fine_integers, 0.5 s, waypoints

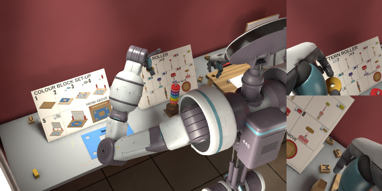R 664 -358 133, 0 0 -100, 98 18 0, 28, tips 21 24 153, 22 91 155, 9 55 93. L 585 127 373, -4 -41 -91, -99 11 0, 20, tips 24 -29 134, 25 -84 136, 9 -55 79. Base. Camera -611 717 1467, 65 -30 -70, -40 -92 2
66356,-35848,13283,20105,24137,92,2785,2136,2441,15320,2205,9080,15485,864,5451,9288,58513,12742,37322,18732,-20840,4071,1981,2410,-2939,13405,2536,-8415,13572,889,-5504,7877,0,0,0

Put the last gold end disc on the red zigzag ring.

66341,-35844,13296,20107,24140,96,2769,2152,2394,15337,2186,9095,15486,852,5454,9342,57071,-1117,27473,14619,-23454,3220,493,2428,-3481,13153,2669,-7567,13262,891,-5511,7877,1,11,0
